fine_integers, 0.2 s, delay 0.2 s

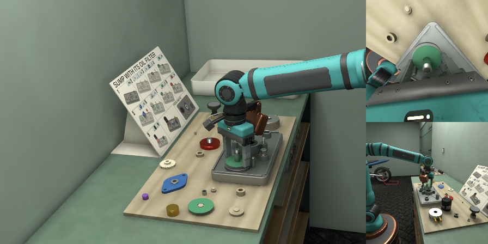R 597 -140 70, 0 0 -100, 76 -65 0, 70. Camera 385 1150 788, 25 -88 -41, -97 -23 -10
59725,-14027,7047,-28515,-13158,31,6967

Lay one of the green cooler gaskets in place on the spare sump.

59743,-14002,6282,-28514,-13158,38,5982
